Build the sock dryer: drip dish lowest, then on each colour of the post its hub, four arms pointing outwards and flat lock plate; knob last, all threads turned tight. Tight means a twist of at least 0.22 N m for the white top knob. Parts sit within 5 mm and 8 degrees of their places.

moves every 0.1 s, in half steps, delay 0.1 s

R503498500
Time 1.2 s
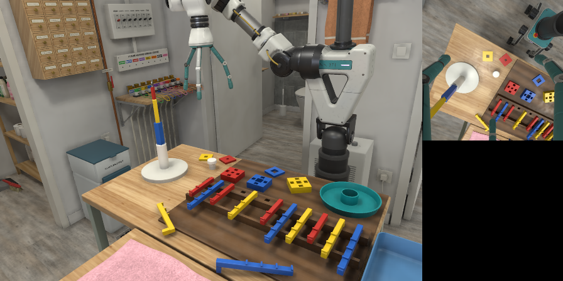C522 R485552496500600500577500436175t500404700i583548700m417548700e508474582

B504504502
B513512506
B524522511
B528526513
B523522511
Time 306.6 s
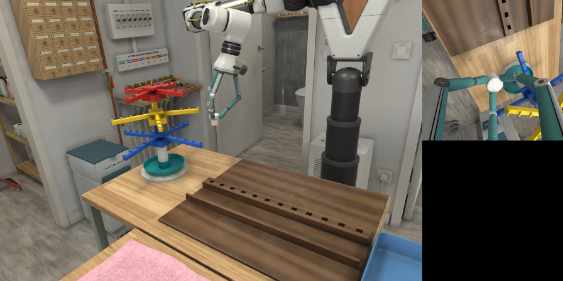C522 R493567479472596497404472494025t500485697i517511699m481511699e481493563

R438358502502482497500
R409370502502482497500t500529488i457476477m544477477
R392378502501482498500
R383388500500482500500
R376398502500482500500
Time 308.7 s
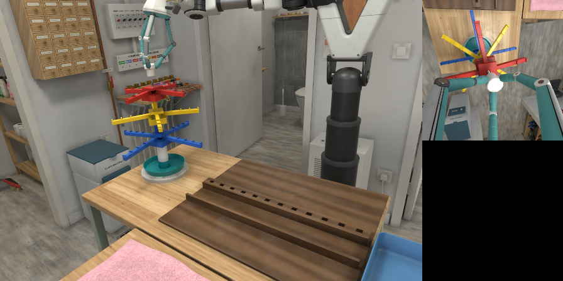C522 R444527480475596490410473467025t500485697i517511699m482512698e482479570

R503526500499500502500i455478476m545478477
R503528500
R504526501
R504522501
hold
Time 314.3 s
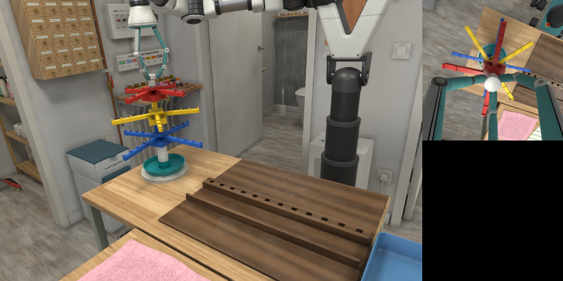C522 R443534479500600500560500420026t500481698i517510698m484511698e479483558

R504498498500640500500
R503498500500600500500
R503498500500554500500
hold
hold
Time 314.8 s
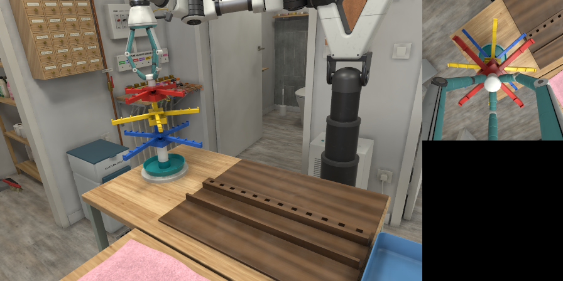C522 R443534479500600500477500403026t500481698i516510698m483510698e479484558

hold
R503498500500494500500t500525491i469482485m530478485
R503498500500484500500t500509497i489494496m511492496
R503498500500442500500t500499500i501500500m500501500
R503498500502400501500t500499500i501500500m499501500
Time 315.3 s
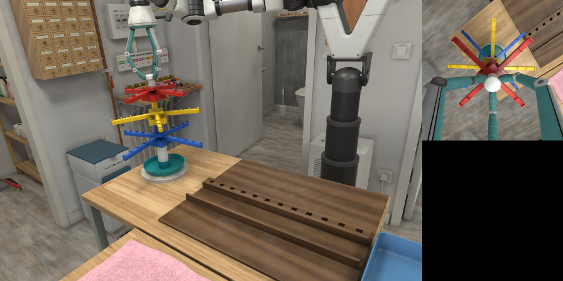C522 R443534479500600500481500402027t500479698i516510698m482510698e479484558

R503498500502366501500t500499500i502501500m499502500
R503498500500354500500t500499500i502501500m499502500
R504496501500352500500t500495500i506502500m495503500e501492506
R504496501500350500500t500493501i506503501m494503501
R504496501499350502500i505502501
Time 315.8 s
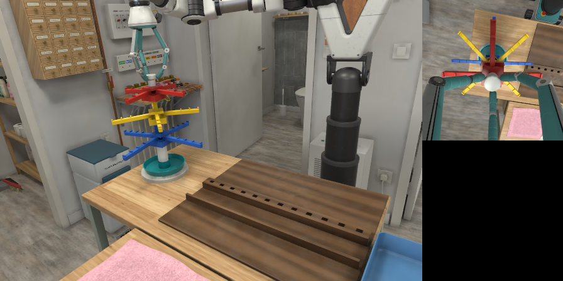C522 R443535479500600500562500422035t500476698i520512698m480512699e479484557

R504498501500350500500i503501501
R503498500500352500500
R503496500500352500500m499500500
R503496500499352502500
R504496501499350502500
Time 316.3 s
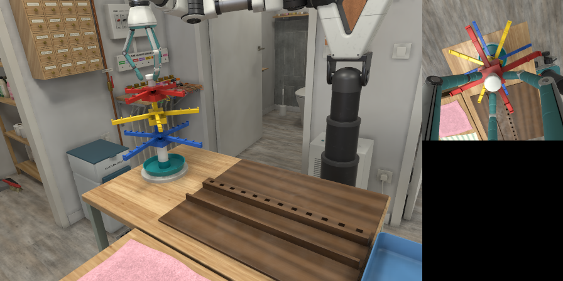C522 R443535479500600500598500520046t500470699i525514700m475515700e479483558

R503496502500350500500
R504498501500350500500
R503498500500352500500
R504498501500352500500
R504496501500352500500e501490506
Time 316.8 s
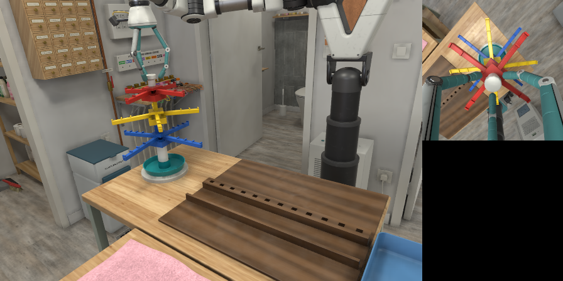C522 R443535479500600500526500596046t500470699i525514700m474515700e479483558

R504496501500350500500
R503496500500350500500
R504496501500350500500
R504498501500352500500
R504498501498352499500
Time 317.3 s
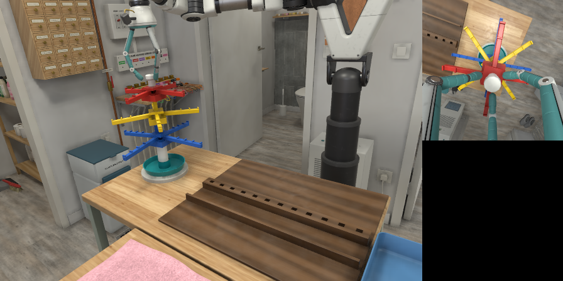C522 R443534479500600500419500559046t500470699i525514700m474515700e479481558

R504498501498352499500
R504496501500350500500
R504496501500350500500
R506496499500358500500
R504498498500400500500
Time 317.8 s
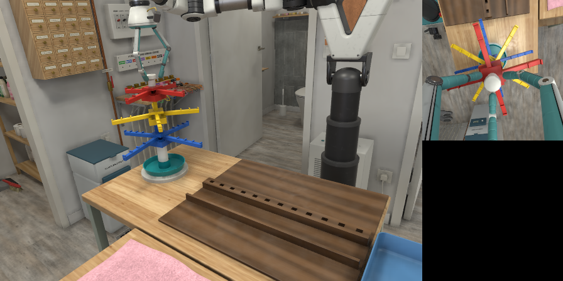C522 R443534479500600500411500455046t500470699i525514700m474515700e479481558

hold
R503498500500484500500
R504496501500496500500
hold
hold
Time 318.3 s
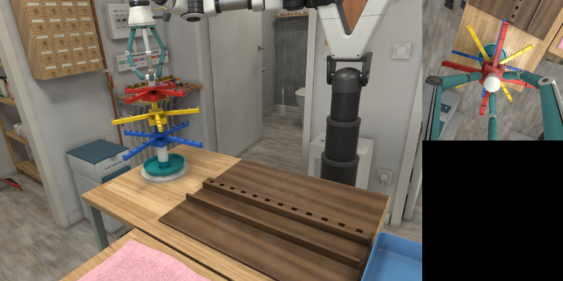C522 R443535479500600500431500428046t500470699i525514700m474515700e479481558

R504498501500504500500t500502500i497499500m503499500
R504498501500508500500t500508500i493496500m507496500
R503498500500512500500t500511500i490494500m510494500
R503496500500522500500t500503500i495497499m505497499
R503496500500558500500t500513496i482490494m518490494
